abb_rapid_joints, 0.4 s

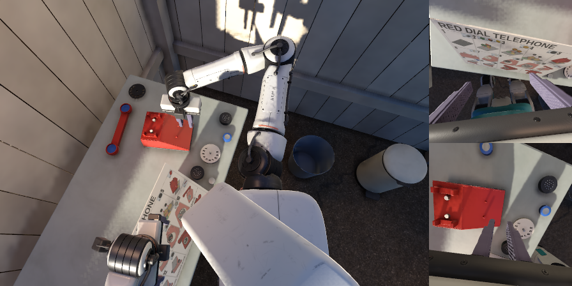R joints 55 107 -64 120 -85 78 -70, 286 -481 165, 0 1 -100, -100 8 0, 26. L joints 111 8 -83 106 -67 94 -80, 302 -33 317, 0 0 -100, 0 -100 0, 128. Torso joints 390. Base. Camera 152 -59 1058, 2 -36 -93, -100 -3 -1
T_ROB_R: MoveAbsJ [54.9,106.6,-64.1,120.5,-85.3,78.1,-69.6], vmax, fine, tool0;
T_ROB_R: g_MoveTo 26.4;
T_ROB_L: MoveAbsJ [111.2,8.1,-82.5,106.2,-66.9,93.7,-79.7], vmax, fine, tool0;
T_ROB_L: g_MoveTo 128.0;
Set_torso [389.7];
Set_base [0.0,0.0,0.0];

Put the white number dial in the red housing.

T_ROB_R: MoveAbsJ [52.1,113.0,-71.1,132.2,-90.2,68.0,-61.5], vmax, fine, tool0;
T_ROB_R: g_MoveTo 66.4;
T_ROB_L: MoveAbsJ [111.2,8.0,-82.5,106.1,-66.9,93.7,-79.8], vmax, fine, tool0;
Set_base [-0.1,0.0,0.0];
